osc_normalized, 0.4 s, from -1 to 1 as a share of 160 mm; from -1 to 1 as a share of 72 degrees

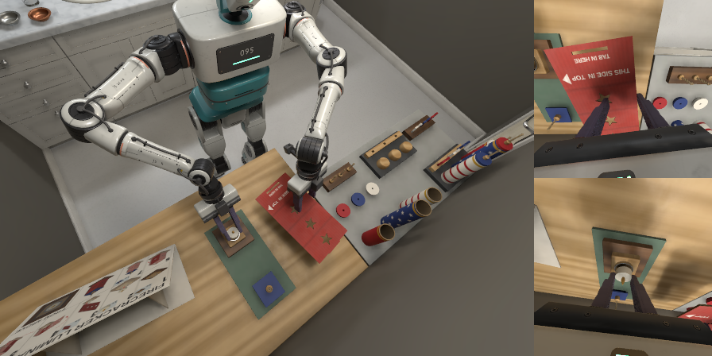R 590 -275 937, 57 7 -82, -12 99 0, 35. L 622 -19 1000, 25 7 -97, -27 96 0, 65. Base. Camera 750 -334 1762, -31 29 -91, 49 86 10

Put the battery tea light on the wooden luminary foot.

[-0.009, 0.001, -0.072, 0.000, 0.000, 0.000, 0.60, 0.000, 0.000, 0.000, 0.000, 0.000, 0.000, 0.05, 0.000, 0.000, 0.000]
